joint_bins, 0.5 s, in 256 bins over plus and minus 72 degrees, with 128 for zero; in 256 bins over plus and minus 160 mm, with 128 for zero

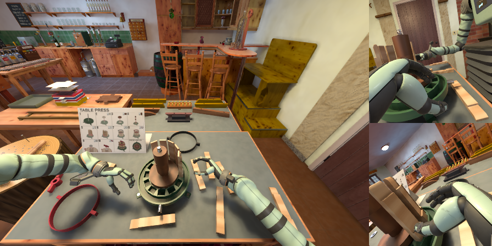R joints 12 29 -26 105 91 -27 34, 440 -52 132, 1 99 -17, 100 -1 2, 43, tips 13 12 104, 20 67 105, 5 66 105. L joints 73 69 -112 82 -19 85 56, 353 244 113, -52 -52 -68, -28 86 -43, 50, tips 13 -8 104, 20 -71 105, 6 -71 105. Torso joints 249. Base. Head 0 32. Camera 122 1 632, 79 0 -62, 0 -100 0

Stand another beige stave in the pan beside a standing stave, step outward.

123 135 136 130 148 122 116 136 128 128 128 128 128 128 128 128 128 132 121 127 136 113 125 108 159 128 128 128 128 128 128 128 128 128 127 128 128 128 128 128
